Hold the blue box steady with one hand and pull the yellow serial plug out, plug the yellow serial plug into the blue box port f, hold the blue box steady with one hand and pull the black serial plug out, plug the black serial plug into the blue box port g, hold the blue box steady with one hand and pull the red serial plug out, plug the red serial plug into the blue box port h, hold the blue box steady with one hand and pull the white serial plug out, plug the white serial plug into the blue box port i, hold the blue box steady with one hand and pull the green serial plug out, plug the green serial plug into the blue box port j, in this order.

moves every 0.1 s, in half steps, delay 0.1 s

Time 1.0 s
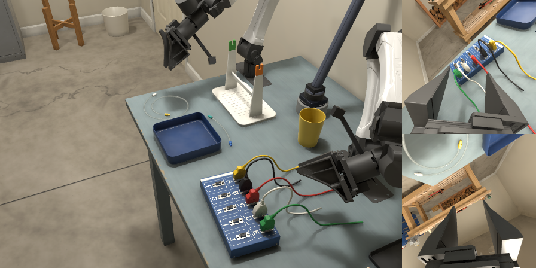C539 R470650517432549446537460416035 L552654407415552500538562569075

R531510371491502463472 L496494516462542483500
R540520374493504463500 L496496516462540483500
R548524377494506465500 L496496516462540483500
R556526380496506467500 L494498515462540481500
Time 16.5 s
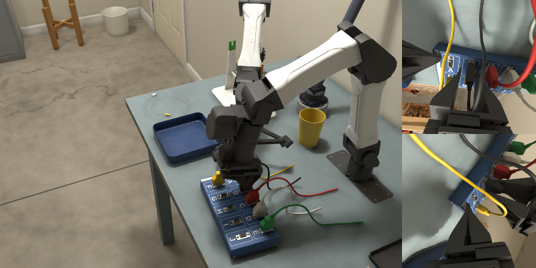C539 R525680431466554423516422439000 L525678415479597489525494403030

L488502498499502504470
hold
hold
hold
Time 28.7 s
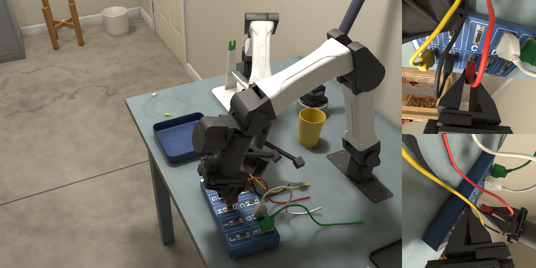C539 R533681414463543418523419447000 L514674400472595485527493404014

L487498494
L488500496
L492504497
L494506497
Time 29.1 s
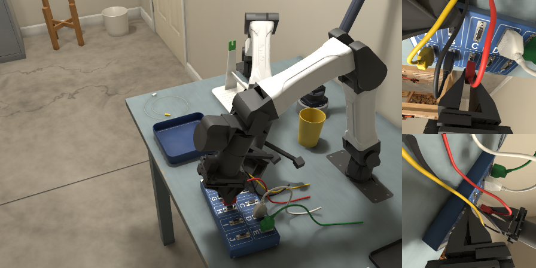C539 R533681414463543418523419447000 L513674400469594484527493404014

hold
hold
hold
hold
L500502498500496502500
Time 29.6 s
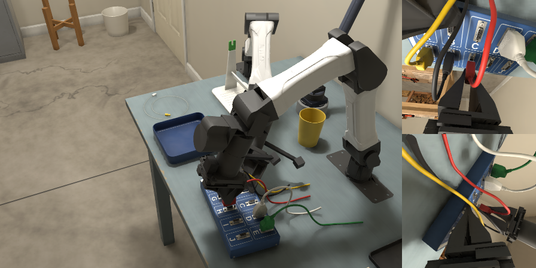C539 R533681414463543418523419447000 L513675400469594484527493404014

L502504498
L502508498
L501510496
L493510495
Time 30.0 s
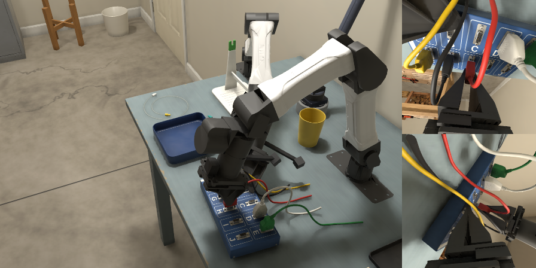C539 R533681414463543418523419447000 L513676400469594484528493404014

L488510496499498504500
L482506498
L478506495499500506500
L472502494499500508500
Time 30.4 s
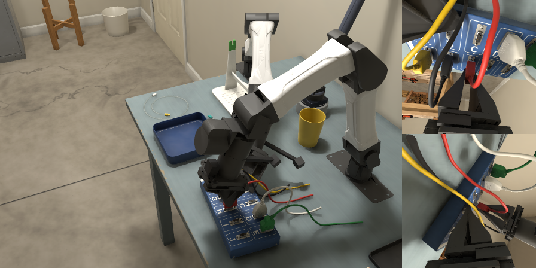C539 R533681414463543418523419447000 L513677400469594484528493404014

L471502492499500510500
L480506495499498508500
L492514497497498506500
L494520497
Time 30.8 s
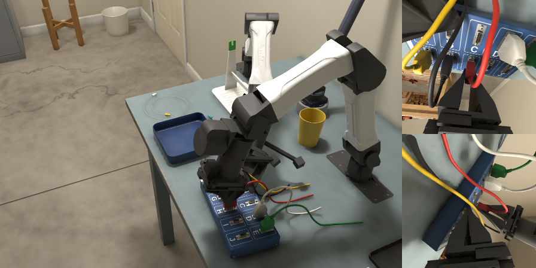C539 R533681414463543418523419447000 L513677400470594484528493404014

L495526495499498504500
L495526495
hold
L492508497
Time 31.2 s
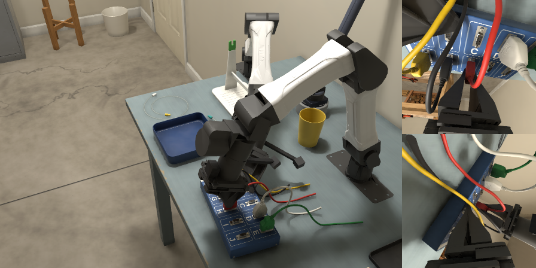C539 R533681414463543418523419447000 L514678400469594484528493404014

L492498497
L492496497
L492496497
hold
hold
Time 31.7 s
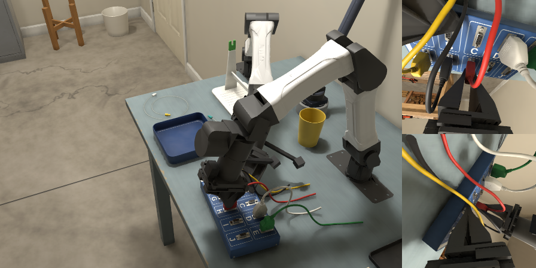C539 R533681414463543418523419447000 L514678400469594484528493404014

L494498497500498502516
hold
hold
L494500499
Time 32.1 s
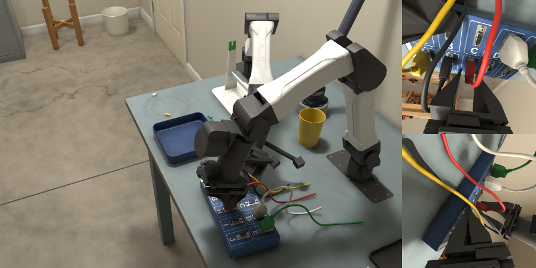C539 R533681414463543418523419447000 L513678400469594484528493404030

L490490499
L480472497500500500500
L478460483503500494500
L489456460506502487500
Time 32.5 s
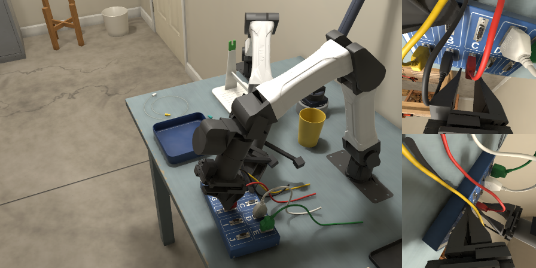C539 R533681414463543418523419447000 L510674398467593483528493404030

L519468450509504479500
L562484454512506473500
L594498476512508473500
L607506502510508481500
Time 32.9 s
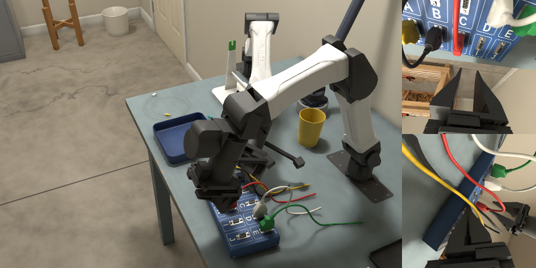C539 R533681414463543418523419447000 L512670390473595485529493404030

L597504516
L574502522
L544502518
L519500510
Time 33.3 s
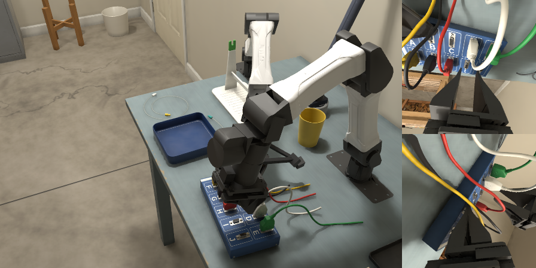C539 R533681414463543418523419447000 L527671393479597489527495404030

L504498502
hold
L494498497498502504500
hold
hold
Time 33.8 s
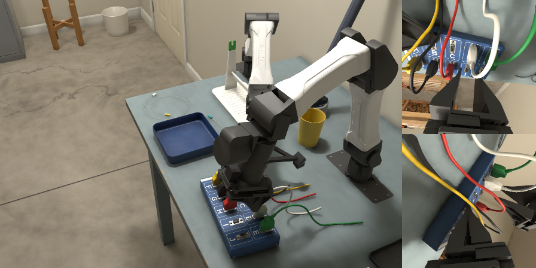C539 R533681414463543418523419447000 L527671393479597489526495404030

L506506503497502510500
L516516504494502517500
L519524507493502519500
L508526501493502521500
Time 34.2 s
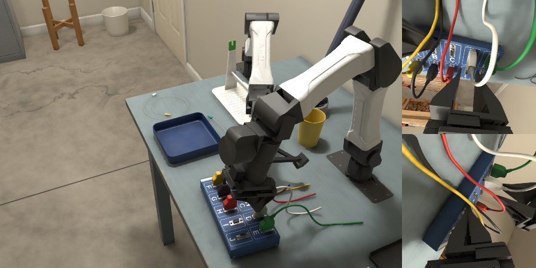C539 R533681414463543418523419447000 L531673394477597488526494404030

L492526497
L485522494
L483514492
hold
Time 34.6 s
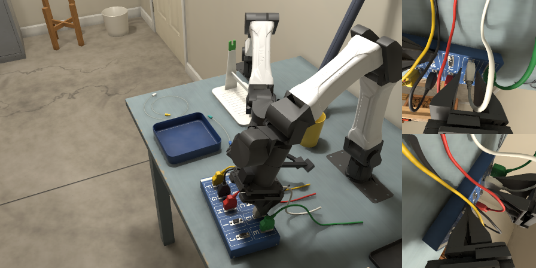C539 R533681414463543418523419447000 L532678395471595486527494404030

L487500494
L490498497497502506470
hold
hold
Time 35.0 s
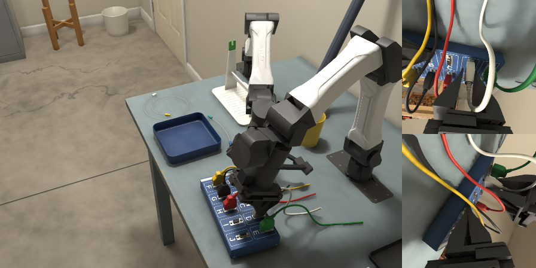C539 R533681414463543418523419447000 L531678394470594485527494404014

hold
L494498497500502502500
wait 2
L498492500500502498500
L502484502501502492500
L502476502501502490500
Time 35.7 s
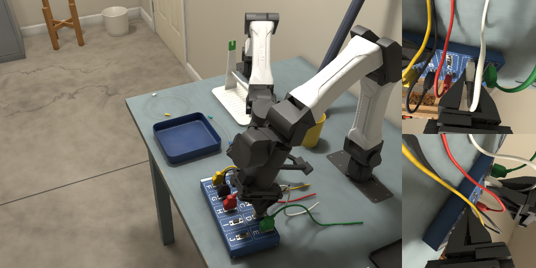C539 R533681414463543418523419447000 L531678395470594486526494404014

L504470501502500488500
L504464501501500490500
L504470501502498488500
L502472502
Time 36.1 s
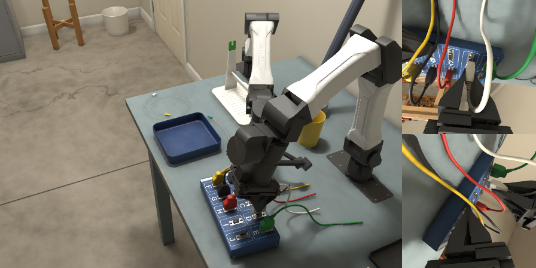C539 R533681414463543418523419447000 L530674394472595486526493404014

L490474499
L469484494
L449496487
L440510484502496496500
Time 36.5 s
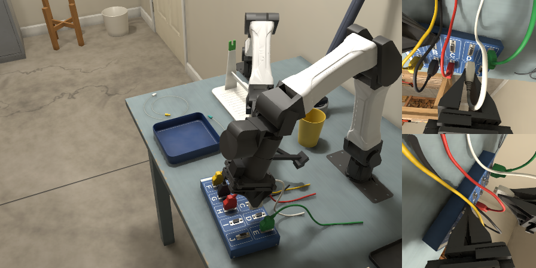C539 R533681414463543418523419447000 L527669393475596486525493404014

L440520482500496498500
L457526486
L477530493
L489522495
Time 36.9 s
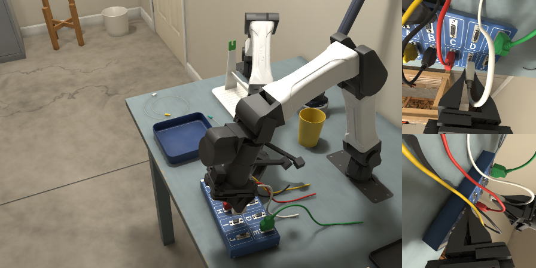C539 R533681414463543418523419447000 L518672391476596487526494404014

L493514495
hold
hold
L500502498501498494500
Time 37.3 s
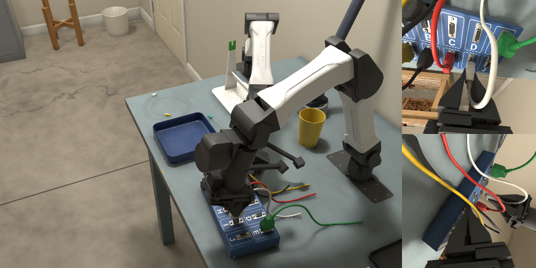C539 R533681414463543418523419447000 L517674390477596487526493404014

L504502501504498488500
L506500501504498482500
L512502504505498478500
L513502506507498477500
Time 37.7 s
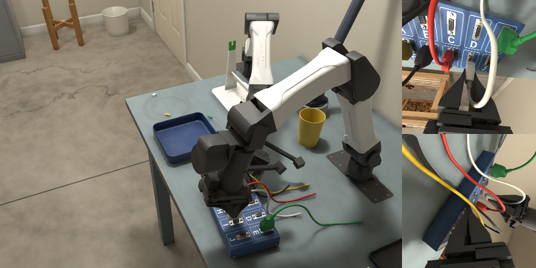C539 R533681414463543418523419447000 L516674390479597488526494404014

L515502506507498477500
L516502504505498480500
L516502504
L512504504
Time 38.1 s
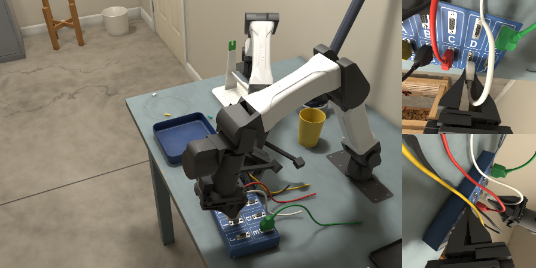C539 R533681414463543418523419447000 L516674390487599490525494403014

L506506501501498496500
L502506500
L500506498
hold
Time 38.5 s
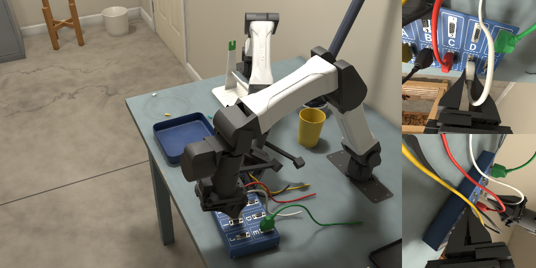C539 R533681414463543418523419447000 L517675390490599491525494403014

L498504498
hold
hold
L500504498
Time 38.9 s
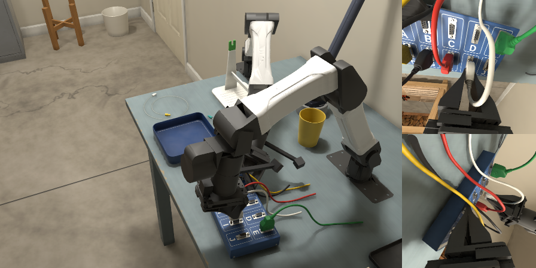C539 R533681414463543418523419447000 L517675390490599491525494403014

L504504497498498502500
L504508497
L501508496
L494510497
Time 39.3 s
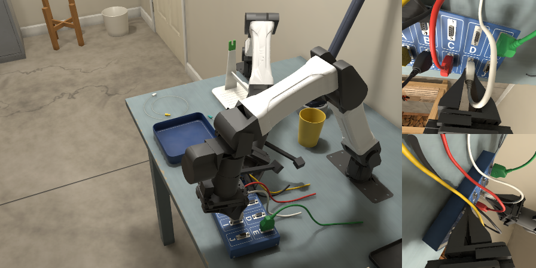C539 R533681414463543418523419447000 L518676390490599491525494403014

L486512498499498504500
L480512497499498506500
L474510495497498508500
L469508492497498510500
L467508490
L481512491497498508500
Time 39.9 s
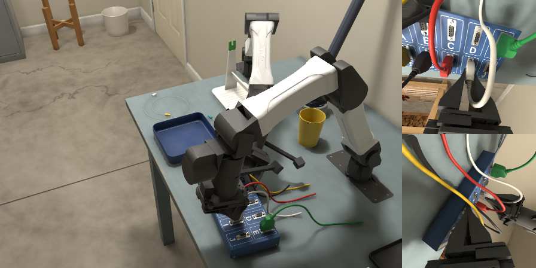C539 R533681414463543418523419447000 L517677390490599491525494403014

L497516492498498504500
L501522492
R511690636 L499526494498498502500
L499528496
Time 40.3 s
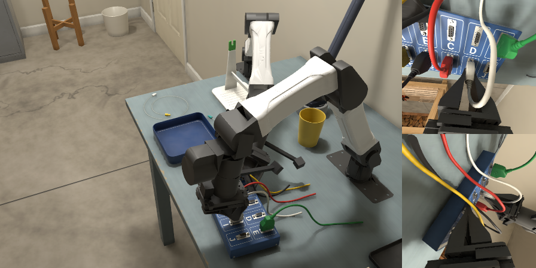C539 R532681414463543418523419447000 L518677390490599491526494404014

hold
L497510496
L497500496
L497496496
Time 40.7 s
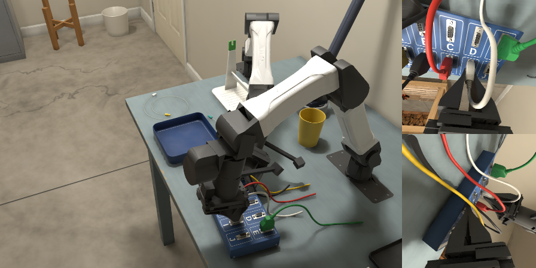C539 R533681414463543418523419447000 L518678390489599491526494404014

hold
hold
L496500498500500500516
hold
